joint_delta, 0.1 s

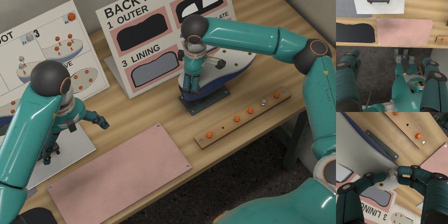R joints 108 57 -63 86 93 -100 -80, 566 -166 137, 0 0 -100, -69 72 0, 21, tips 0 -20 129, 12 18 131, -12 18 131. L joints 137 74 -69 93 -61 116 -32, 455 224 357, 0 0 -100, 0 -100 0, 126, tips 0 75 145, 12 -74 147, -12 -74 147. Torso joints 392. Base. Camera -151 303 1386, 46 -24 -85, -52 -86 -4

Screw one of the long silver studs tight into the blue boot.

R500500502501499498211501t500500500i500500500m500500500 L501500500499500501500500
